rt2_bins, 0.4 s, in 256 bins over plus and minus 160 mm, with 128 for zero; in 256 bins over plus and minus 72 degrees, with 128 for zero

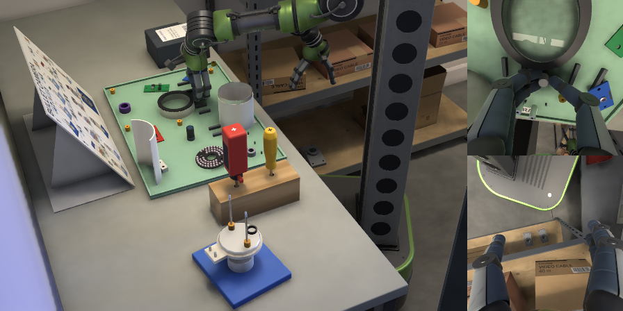R 116 -246 655, 6 15 -99, 91 40 12, 126, tips 0 -75 146, 12 74 147, -12 74 147. L 422 181 889, -2 3 -100, 54 -84 -4, 11, tips 0 15 145, 12 -13 147, -12 -13 147. Base. Camera 106 1667 1902, 12 -77 -63, -99 -12 -4

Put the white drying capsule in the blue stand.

0 128 128 128 128 128 128 0 128 128 128 128 128 128 128 128 128 128 128 128 128 128 128 255 128 127 128 128 129 128 128 130 128 128 128 128
